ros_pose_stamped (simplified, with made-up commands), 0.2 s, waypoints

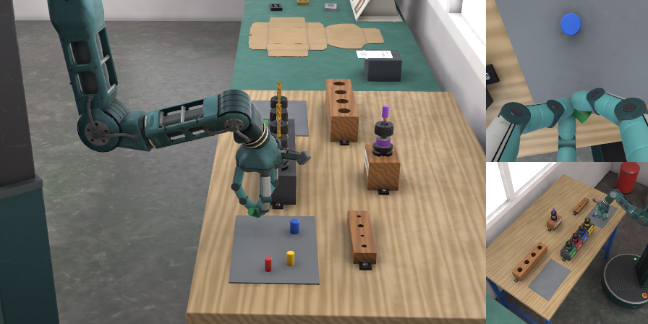R 357 -200 53, 0 0 -100, -99 -17 1, 3, tips 0 -1 149, 12 7 151, -13 8 150. Base. Camera -518 -1400 849, 52 74 -42, 82 -57 -1
pose: {position: {x: 0.3574, y: -0.2003, z: 0.0532}, orientation: {x: 0.766, y: -0.643, z: -0.001, w: 0.003}}
gripper: {position: 0.0035}
thumb: {thumb_x: 0.0000, thumb_y: -0.0012, thumb_z: 0.1489}
index: {index_x: 0.0118, index_y: 0.0068, index_z: 0.1506}
middle: {middle_x: -0.0132, middle_y: 0.0076, middle_z: 0.1503}
base: {forward: 0.0000, left: 0.0000, turn_left: 0.000}

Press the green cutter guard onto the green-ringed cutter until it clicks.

pose: {position: {x: 0.3744, y: -0.1963, z: 0.0952}, orientation: {x: 0.774, y: -0.633, z: -0.001, w: 0.003}}
gripper: {position: 0.0000}
thumb: {thumb_x: 0.0000, thumb_y: 0.0048, thumb_z: 0.1449}
index: {index_x: -0.0012, index_y: -0.0002, index_z: 0.1426}
middle: {middle_x: -0.0012, middle_y: 0.0007, middle_z: 0.1433}
